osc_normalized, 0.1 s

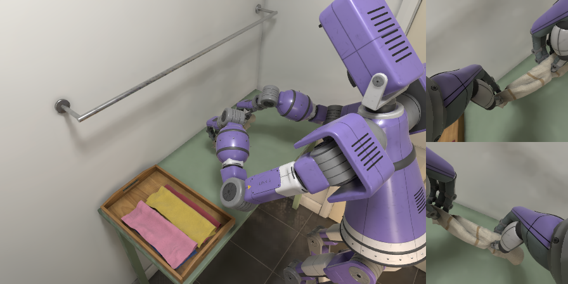R 584 -25 141, 9 9 -99, 100 -1 8, 9, tips 13 34 124, 22 58 126, 4 58 127, -12 50 122. L 575 117 141, 9 -8 -99, -100 1 -9, 1, tips 17 -39 123, 21 -58 126, 3 -53 125, -12 -49 121. Base. Camera -153 721 972, 58 -46 -68, -63 -77 -2

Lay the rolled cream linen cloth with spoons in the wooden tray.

[0.000, 0.000, 0.000, 0.000, 0.000, 0.000, 1.00, 0.000, 0.000, 0.000, 0.000, 0.000, 0.000, 0.000, 0.000, 0.000, 0.000, 0.000, 0.000, 0.000, 0.000, 0.000, 0.000, 0.000, 0.000, 1.00, 0.000, 0.000, 0.000, 0.000, 0.000, 0.000, 0.000, 0.000, 0.000, 0.000, 0.000, 0.000, 0.002, 0.028, 0.002]
